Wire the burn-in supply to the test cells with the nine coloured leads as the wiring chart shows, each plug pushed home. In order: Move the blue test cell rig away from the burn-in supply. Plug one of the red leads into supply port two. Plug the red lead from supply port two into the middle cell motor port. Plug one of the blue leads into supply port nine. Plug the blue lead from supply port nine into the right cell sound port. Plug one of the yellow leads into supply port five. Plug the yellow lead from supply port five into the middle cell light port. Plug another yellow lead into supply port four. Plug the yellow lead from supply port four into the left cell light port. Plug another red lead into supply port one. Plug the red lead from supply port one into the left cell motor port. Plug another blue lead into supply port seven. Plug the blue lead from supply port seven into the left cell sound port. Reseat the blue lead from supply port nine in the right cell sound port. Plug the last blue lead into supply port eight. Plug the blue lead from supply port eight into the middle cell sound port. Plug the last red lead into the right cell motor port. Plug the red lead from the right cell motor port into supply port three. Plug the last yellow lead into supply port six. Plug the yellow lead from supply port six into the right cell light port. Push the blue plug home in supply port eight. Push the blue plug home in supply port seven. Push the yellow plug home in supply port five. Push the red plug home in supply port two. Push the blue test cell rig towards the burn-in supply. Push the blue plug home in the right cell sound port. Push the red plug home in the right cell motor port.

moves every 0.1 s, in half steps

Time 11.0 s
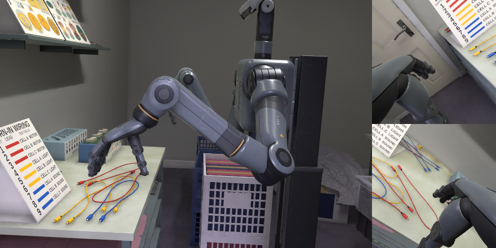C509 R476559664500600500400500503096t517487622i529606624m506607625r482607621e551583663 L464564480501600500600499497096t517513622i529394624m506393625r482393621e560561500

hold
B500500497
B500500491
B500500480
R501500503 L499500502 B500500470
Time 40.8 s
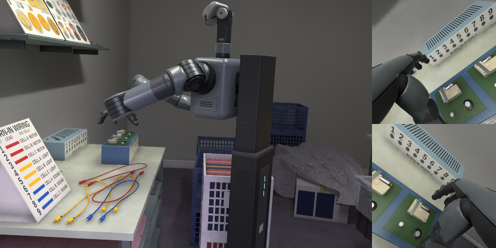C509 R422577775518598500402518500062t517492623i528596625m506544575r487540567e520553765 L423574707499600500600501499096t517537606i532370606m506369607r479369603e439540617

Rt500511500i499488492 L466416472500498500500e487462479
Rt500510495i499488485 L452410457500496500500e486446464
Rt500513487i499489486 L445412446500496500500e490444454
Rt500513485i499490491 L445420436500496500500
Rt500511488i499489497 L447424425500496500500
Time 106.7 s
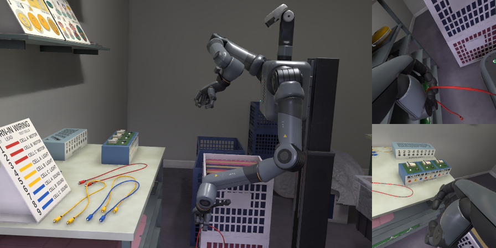C509 R523547678479594474436506576010t517528608i526565609m506543575r487540567e539473752 L529673643509600502525500403000t515457607i524452608m506455563r486457556e596578591

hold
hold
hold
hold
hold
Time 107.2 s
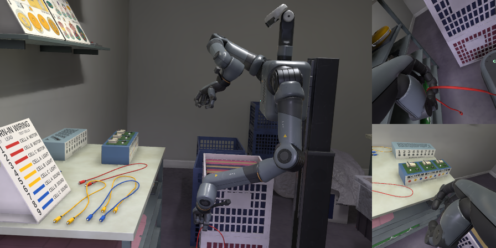C509 R523547678479594474436506576010t517528608i526565609m506543575r487540567e539473752 L529673643509600502525500403000t515457607i524452608m506455563r486457556e596578591

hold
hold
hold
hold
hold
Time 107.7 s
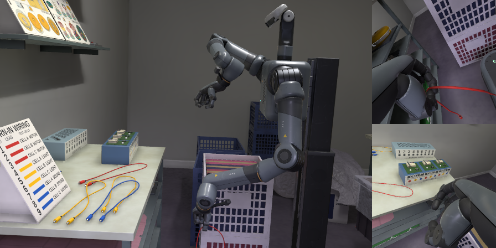C509 R523547678479594474436506576010t517528608i526565609m506543575r487540567e539473752 L529673643509600502525500403000t515457607i524452608m506455563r486457556e596578591

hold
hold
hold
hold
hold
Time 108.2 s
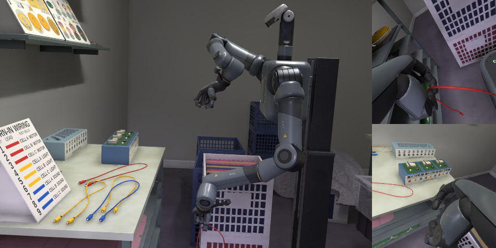C509 R523547678479594474436506576010t517528608i526565609m506543575r487540567e539473752 L529673643509600502525500403000t515457607i524452608m506455563r486457556e596578591

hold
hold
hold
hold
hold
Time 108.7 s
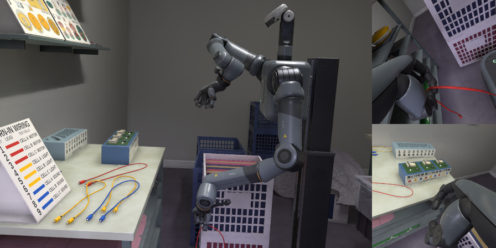C509 R523547678479594474436506576010t517528608i526565609m506543575r487540567e539473752 L529673643509600502525500403000t515457607i524452608m506455563r486457556e596578591

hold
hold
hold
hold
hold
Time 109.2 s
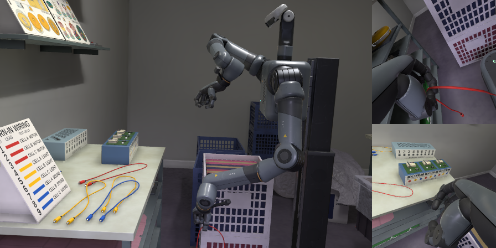C509 R523547678479594474436506576010t517528608i526565609m506543575r487540567e539473752 L529673643509600502525500403000t515457607i524452608m506455563r486457556e596578591

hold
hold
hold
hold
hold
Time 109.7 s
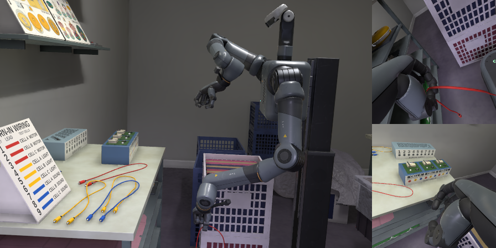C509 R523547678479594474436506576010t517528608i526565609m506543575r487540567e539473752 L529673643509600502525500403000t515457607i524452608m506455563r486457556e596578591

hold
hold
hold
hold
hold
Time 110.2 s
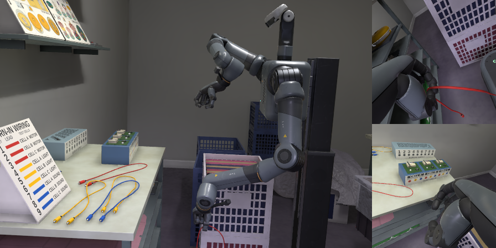C509 R523547678479594474436506576010t517528608i526565609m506543575r487540567e539473752 L529673643509600502525500403000t515457607i524452608m506455563r486457556e596578591

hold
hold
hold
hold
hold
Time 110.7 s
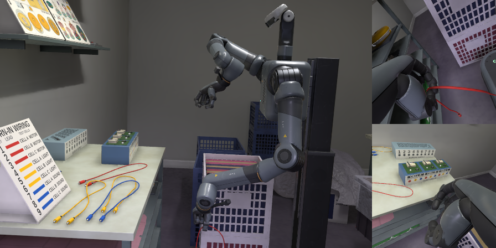C509 R523547678479594474436506576010t517528608i526565609m506543575r487540567e539473752 L529673643509600502525500403000t515457607i524452608m506455563r486457556e596578591

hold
R502494528500504500500 L498472496501498503500
R502490557500508500500 L496444492501496503500
R504486583500510500500 L495430489502496504500
R506482598500512500500 L495426489504494505500
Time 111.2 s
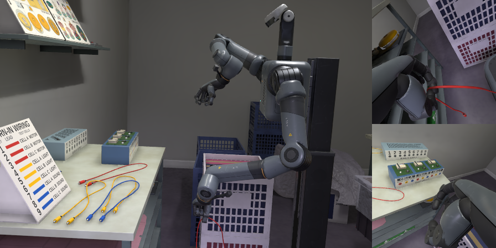C509 R523545692478594476440506580010t517528608i526565609m506543575r487540567e545473763 L527661641506600504528502404000t515457607i524452608m506455563r486457556e601576587

R505482605500514500500 L495424489502494504500
R505482603500514500500 L493424488502494504500
R503482602501512498500 L493426485504494505500
R504482597501512498500 L493430488504496505500e523486484
R505486574500510500500 L496446492
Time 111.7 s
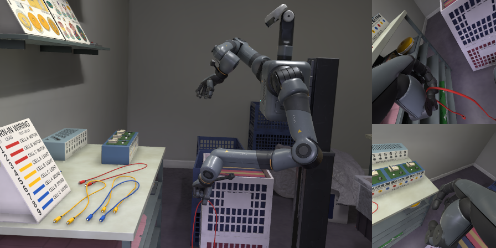C509 R524540719475594478450507586010t517528608i526565609m506543575r487540567e570475788 L525641638501600506533506406000t514457607i524452608m506455563r486457556e608571580

R503492546502506501500 L498466496502498501500
R500494532503504499500 L496476495
R498496528501504498500e529526522 L496478492502498501500
R499494530498506499500e524550526 L496476495
R502494536498506499500e525558527 L498474499500498500500
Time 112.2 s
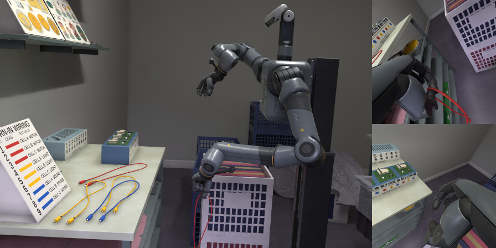C509 R524538728474594479454507588010t517528608i526565609m506543575r487540567e581482795 L525634637500600507534507406000t514457607i524452608m506455563r486457556e610569578

R504494544500506500500e539546524 L496458495502498501500
R503492548502506501500e557520520 L495438489503498502500
R502494533e545502509 L493424485505498503500
R502496511 L491416484505498503500
L489408485505498503500
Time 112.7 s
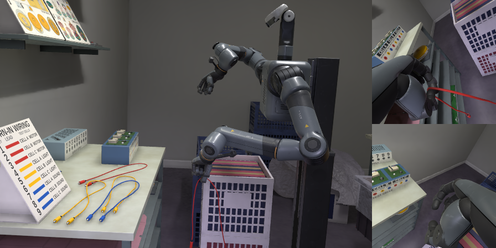C509 R525537736474594481456506590010t517528608i526565609m506543575r487540567e591487799 L523615634497599511536511407000t514457607i524452608m506455563r486457556e612566574

R498500499 L485400483507500505500
L485396483508502503500e491488482
L485394483508502503500
L485396483508502503500
L485396483507502500500
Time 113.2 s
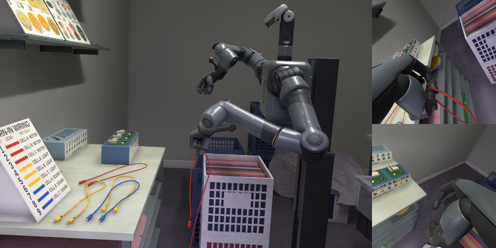C509 R525537736473594481456506590010t517528608i526565609m506543575r487540567e591487799 L518586629493598517534519408000t514456607i524452608m506455563r486457556e609562569

L484396482507504500500
L481394482508504503500
L481396482508504503500
L481398482509504501500
L481396482511502502500
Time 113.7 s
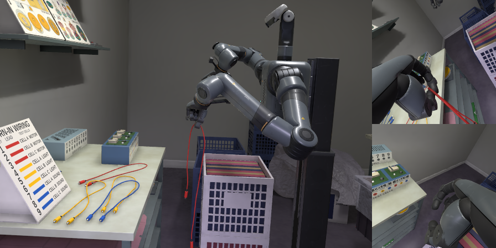C509 R525537736473594481456506590010t517528608i526565609m506543575r487540567e591487799 L513557624491596525531526409000t514456607i524452608m506455563r486457556e597558564

L478396483511502502500
L476396481511504502500
L476396481511504502500
L474396482511502502500
L474396482511502502500
